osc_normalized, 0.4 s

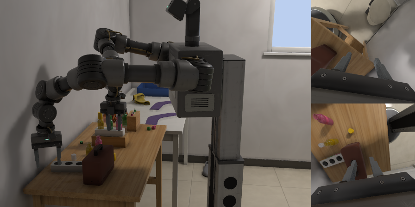R 396 -29 205, 0 0 -100, -97 24 0, 38. L 640 220 152, 0 0 -100, 97 25 0, 68. Camera 309 1539 733, -6 -96 -26, -100 7 0

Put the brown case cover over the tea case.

[-0.008, -0.004, 0.009, 0.000, 0.000, 0.000, 0.30, 0.000, 0.000, 0.000, 0.000, 0.000, 0.000, -0.23]
